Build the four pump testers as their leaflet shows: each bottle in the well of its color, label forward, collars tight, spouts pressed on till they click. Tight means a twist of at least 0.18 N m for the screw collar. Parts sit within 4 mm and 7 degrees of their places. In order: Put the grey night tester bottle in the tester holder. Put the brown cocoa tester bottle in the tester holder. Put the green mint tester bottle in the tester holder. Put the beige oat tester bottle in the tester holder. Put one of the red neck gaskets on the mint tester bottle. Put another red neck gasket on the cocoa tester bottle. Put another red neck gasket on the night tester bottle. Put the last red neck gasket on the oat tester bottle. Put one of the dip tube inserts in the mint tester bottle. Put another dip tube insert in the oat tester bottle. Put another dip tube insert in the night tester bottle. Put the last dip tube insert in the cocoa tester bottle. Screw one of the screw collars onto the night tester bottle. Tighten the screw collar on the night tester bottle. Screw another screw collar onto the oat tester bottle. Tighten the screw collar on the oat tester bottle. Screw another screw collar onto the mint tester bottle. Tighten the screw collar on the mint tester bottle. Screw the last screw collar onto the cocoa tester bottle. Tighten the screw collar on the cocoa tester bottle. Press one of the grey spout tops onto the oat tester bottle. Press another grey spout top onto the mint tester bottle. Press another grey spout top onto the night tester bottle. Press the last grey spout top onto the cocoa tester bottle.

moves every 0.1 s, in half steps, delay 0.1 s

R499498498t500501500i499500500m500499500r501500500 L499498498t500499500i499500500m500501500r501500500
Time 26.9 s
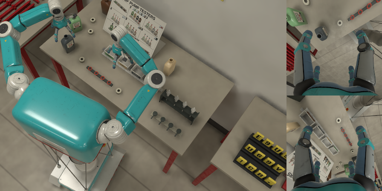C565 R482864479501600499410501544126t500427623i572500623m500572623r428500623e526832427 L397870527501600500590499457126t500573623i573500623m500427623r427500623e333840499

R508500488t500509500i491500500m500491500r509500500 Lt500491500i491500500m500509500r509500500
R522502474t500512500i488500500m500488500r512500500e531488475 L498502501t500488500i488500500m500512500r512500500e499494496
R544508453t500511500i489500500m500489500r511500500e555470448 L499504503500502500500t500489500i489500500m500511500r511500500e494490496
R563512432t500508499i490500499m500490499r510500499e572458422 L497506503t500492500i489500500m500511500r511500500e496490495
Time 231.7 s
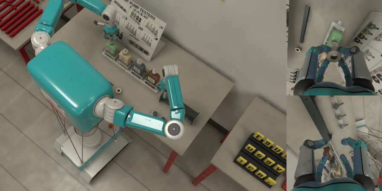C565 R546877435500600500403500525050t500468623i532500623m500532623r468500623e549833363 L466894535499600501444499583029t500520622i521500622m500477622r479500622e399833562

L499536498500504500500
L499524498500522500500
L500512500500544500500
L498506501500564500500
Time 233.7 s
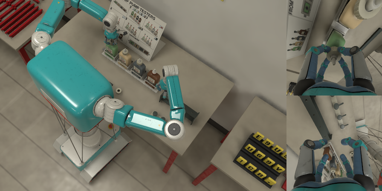C565 R546877435500600500403500525050t500468623i532500623m500532623r468500623e549833363 L467905534500600500550500413029t500520622i521500622m500478622r479500622e400840563

L499498498499618498500
L499498498497620499500
L497498499498620501500
L497498499500618500500
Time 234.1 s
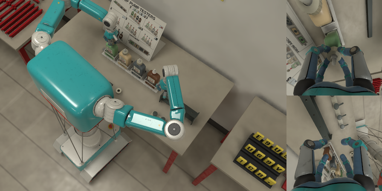C565 R545877435500600500403500525050t500468623i532500623m500532623r468500623e549833363 L466905534500600500465500406029t500520622i521500622m500478622r479500622e400841563

L497498499500618500500e501494502
L497498499498618501500
L498496501498616501500
L498498501498600501500
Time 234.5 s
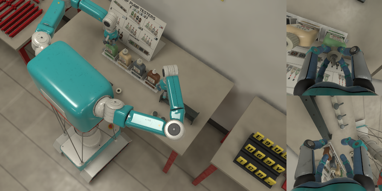C565 R546877435500600500403500525050t500468623i532500623m500532623r468500623e549833363 L466905534499600500403499477029t500520622i521500622m500478622r479500622e400841563

L498498501500578500500
L499498498500544500500
L499496498
L499496498500502500500
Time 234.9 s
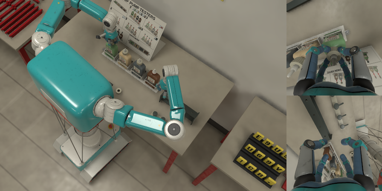C565 R546877435500600500403500525050t500468623i532500623m500532623r468500623e549833363 L466905534499600500403499524029t500520622i521500622m500478622r479500622e400841563

hold
Lt500490495i484500493m500515494r515500493
L500496500500498500500t500496498i494500498m500505498r505500498
L502494499500492500500t500501500i501500500m500499500r499500500
L502496499500482500500t500502500i502500500m500498500r498500500
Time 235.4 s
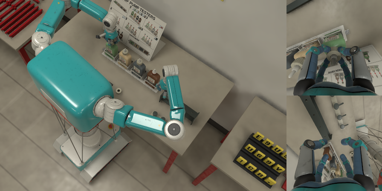C565 R546877435500600500403500525050t500468623i532500623m500532623r468500623e549833363 L466905534499600500403499524030t500521622i521500623m500477622r478500623e400841563

L500496500500468500500t500503500i503500500m500497500r497500500
L497498499500444500500t500504500i504500500m500496500r496500500
L497498499502422499500t500505500i505500500m500495500r495500500
L499498498502404499500t500505500m500497500
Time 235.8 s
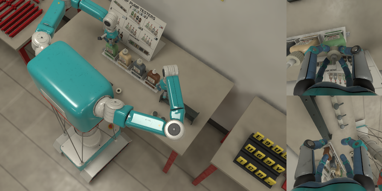C565 R546877435500600500403500525050t500468623i532500623m500532623r468500623e549833363 L466905535499600500400499499036t500524623i525500623m500474622r475500623e400841563

L499496498502392499500i503500500e500494500
L497498499500386500500
L498498501500388500500
L500498500500388500500
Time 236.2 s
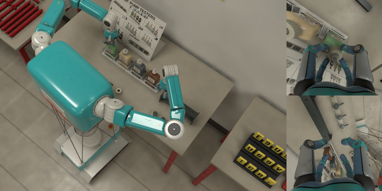C565 R546877435500600500403500525050t500468623i532500623m500532623r468500623e549833363 L466905534499600500429499430044t500529623i529500623m500471622r471500623e400840563

L499496498502388499500
L499496498502388499500e501496502
L497498499502386499500
L497498499502388499500
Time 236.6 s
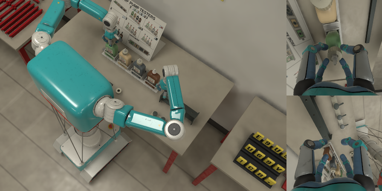C565 R545877435500600500403500525050t500468623i532500623m500532623r468500623e549833363 L466905535500600500515500401044t500529623i529500623m500471622r471500623e400840563

L499498498500388500500
L500496500500388500500e499494498
L500496500502386499500
L499496498503388501500
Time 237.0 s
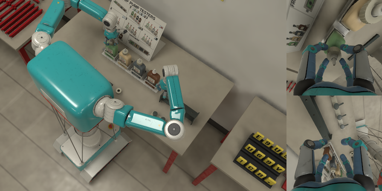C565 R545877435500600500403500525050t500468623i532500623m500532623r468500623e549833363 L466905535501600500583499444044t500529623i529500623m500471622r471500623e400840563

L497498499500388500500
L497498499500388500500
L497498499502388499500
L499498498503386501500
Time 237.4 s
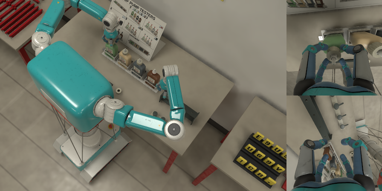C565 R546877435500600500403500525050t500468623i532500623m500532623r468500623e549833363 L466905535501600500599499513044t500529623i529500623m500471622r471500623e399840563

L499498498502388499500e502496499
L499498498502386499500
L500496500500388500500
L499498498500388500500
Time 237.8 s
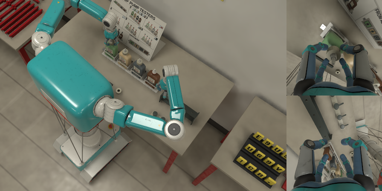C565 R546877435500600500403500525050t500468623i532500623m500532623r468500623e549833363 L466905535500600501547499588044t500529623i529500623m500471622r471500623e400839562

L499498498502388499500
L497498499503388501500e502494499
L497496499500390500500
L500496500500406500500
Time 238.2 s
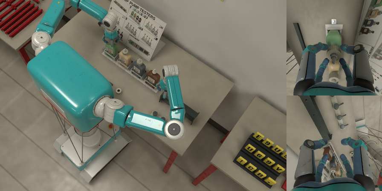C565 R546877435500600500403500525050t500468623i532500623m500532623r468500623e549833363 L466905535499600501467499594044t500529623i529500623m500471622r471500623e400839562

L500498500500428500500
L499498498500458500500
hold
hold
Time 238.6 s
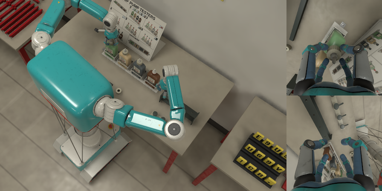C565 R546877435500600500403500525050t500468623i532500623m500532623r468500623e549833363 L466905535499600500430499571044t500529623i529500623m500471622r471500623e400839562

hold
Lt500496500i495500500m500503500r504500500
hold
Lr504500500
Lt500496500i495500500m500504500r504500500
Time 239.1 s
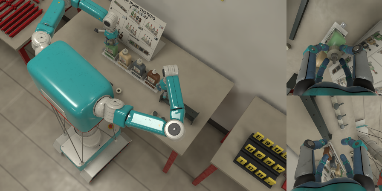C565 R546877435500600500403500525050t500468623i532500623m500532623r468500623e549833363 L466905535499600500430499571039t500526623i525500623m500473622r474500623e400839562

Li495500500r504500500
Lt500496500i495500500r504500500
Lt500501500i500500499m500503501r505500500
Li501500500m500503501r499500500
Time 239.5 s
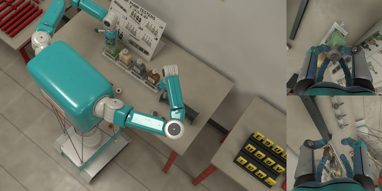C565 R545877435500600500403500525050t500468623i532500623m500532623r468500623e549833363 L466905535499600500430499571034t500524623i523500623m500477623r477500624e400839562

Lm500504500
Li499500499m500501499r502500499
Lt500495498i492500497m500507497r509500497
Lt500491497i487500495m500511495r514500495
L499498498500514500500t500490497i486500495m500513495r515500495
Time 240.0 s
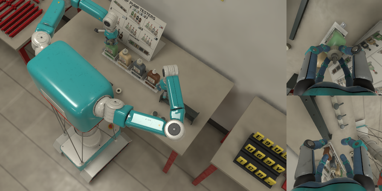C565 R546877435500600500403500525050t500468623i532500623m500532623r468500623e549833363 L466905535499600500430499571031t500524622i523500623m500479623r478500623e400839562

L499498498500542500500t500490497i485500494m500514494r516500494
L500498500500574500500t500490496m500514494r516500493
L500500500500600500500
L497500499500612500500e498498501
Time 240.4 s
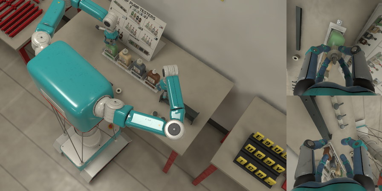C565 R545877435500600500403500525050t500468623i532500623m500532623r468500623e549833363 L466905535499600501472499596030t500523623i522500623m500479622r479500623e400840562

L497498499498616501500
L500498500498618501500t500489495i483500492m500516492r518500491
L500500500497618499500t500488495i481500491m500517492r519500491
L497500499499618498500m500518492
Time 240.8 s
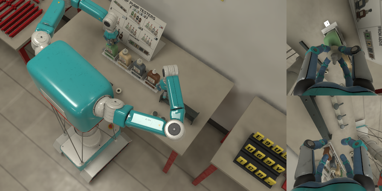C565 R546877435500600500403500525050t500468623i532500623m500532623r468500623e549832363 L466905535500600500555500583030t500523622i522500623m500479622r479500623e400840562

L497498499500618500500t500487494i480500490m500519491r520500490
L499498498500618500500i479500490r521500489
L500498500498618501500
L500498500498618501500
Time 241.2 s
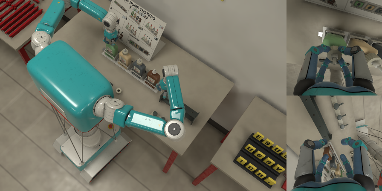C565 R546877435500600500403500525050t500468623i532500623m500532623r468500623e549832363 L466905535500600500599500511029t500523622i522500623m500480622r479500623e400840563

Re499500498 L499500498498618501500e502496499
L499500498500618500500
L499498498499618498500
L500500500497618499500
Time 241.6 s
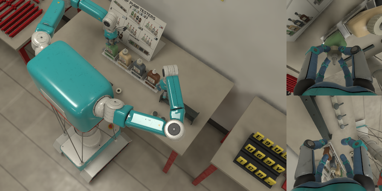C565 R546877435500600500403500525050t500468623i532500623m500532623r468500623e549832363 L466905534500600500572500431029t500522622i522500623m500480622r479500623e400840563

L500500500498618501500
L499500498500618500500
L499500498500618500500
L499500498498620501500
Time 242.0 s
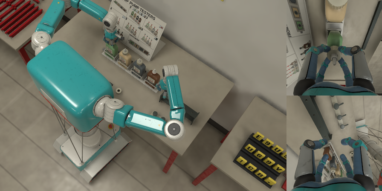C565 R546877435500600500403500525050t500468623i532500623m500532623r468500623e549832363 L466905535500600500494500400029t500522622i522500622m500480622r479500623e400841563

L499500498498618501500
L499500498500618500500
L499500498500618500500e503494501
L499498498498618501500
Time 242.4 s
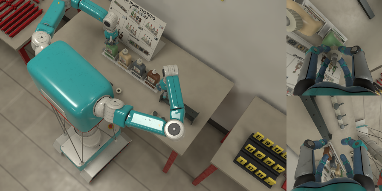C565 R545877435500600500403500525050t500468623i532500623m500532623r468500623e549832363 L466905535499600500426500432029t500522622i522500622m500480622r479500623e400841563

L498498501498618501500
L498500501498608501500
L499498498500590500500
L499498498500560500500
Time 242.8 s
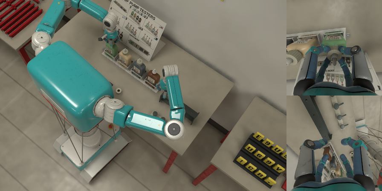C565 R545877435500600500403500525050t500468623i532500623m500532623r468500623e549833363 L466906535499600501401499514029t500523622i522500622m500480622r479500623e400841562

L499498498500528500500
hold
Li479499490m501519491r521499489
Li479499490m501519491r521499489
L499496498500498500500t500493497i489499496m500510496r511499495
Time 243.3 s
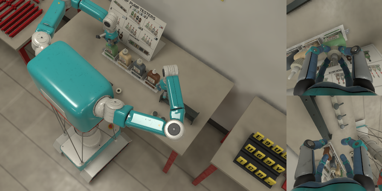C565 R546877435500600500403500525050t500468623i532500623m500532623r468500623e549833363 L466906535499600501403499526029t500523622i522500622m500480622r479500623e400841562

L499496498500496500500t500499500i499500500m500501500r501500500
L500496500500488500500t500501500i501500500m500499500r499500500
L500496500500476500500t500503500i503500500m500497500r498500500
L499496498500456500500t500504500i503500500m500497500r497500500
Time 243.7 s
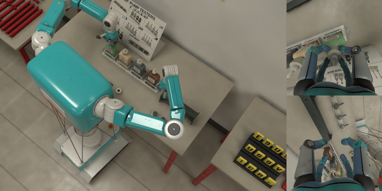C565 R546877435500600500403500525050t500468623i532500623m500532623r468500623e549833363 L466905535499600500402499520033t500524623i524500623m500478623r477500623e400841562

L497498499502432499500i504500500m500496500r496500500
L497498499502410499500
L498498501502396499500i503500500m500496500r496500500e498494501
L500496500500390500500t500501500
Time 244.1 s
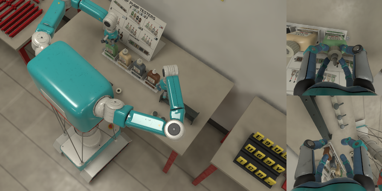C565 R546877435500600500403500525050t500468623i532500623m500532623r468500623e549833363 L466905534499600500406499466040t500528623i527500623m500474623r473500623e400841562

L499496498502388499500m500497500
L499498498502386499500i501500500
L497498499502388499500
L497498499502386499500
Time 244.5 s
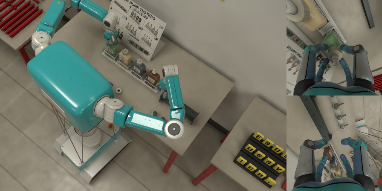C565 R546877435500600500403500525050t500468623i532500623m500532623r468500623e549833363 L466905535499600500472500404044t500529623i529500623m500471623r471500623e400841563

L499498498502386499500
L500496500500388500500e501496502
L499496498500386500500
L497498499502386499500
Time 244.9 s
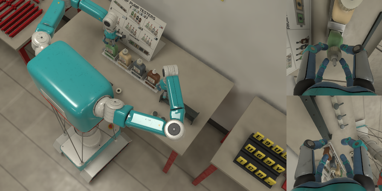C565 R546877435500600500403500525050t500468623i532500623m500532623r468500623e549833363 L466905535500600499543500410044t500529623i529500623m500471623r471500623e400841563

L497498499502386499500
L500498500502386499500
L499498498502386499500e502496499
L499498498502386499500
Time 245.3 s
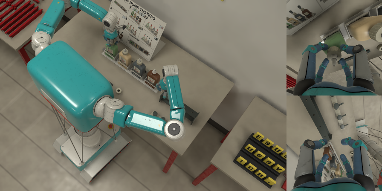C565 R545877435500600500403500525050t500468623i532500623m500532623r468500623e549833363 L466905535500600500596500472044t500529623i529500623m500471623r471500623e400840563

L499496498502386499500
L499498498500388500500
L499498498500388500500
Re499500498 L497498499500386500500e502494499
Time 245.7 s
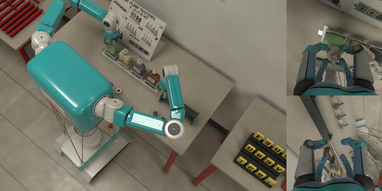C565 R546877435500600500403500525050t500468623i532500623m500532623r468500623e549832363 L466905535501600500585499552044t500529623i529500623m500471623r471500623e400840563

L497496499502386499500
L500496500503386501500
L500496500501386502500
L499498498500396500500
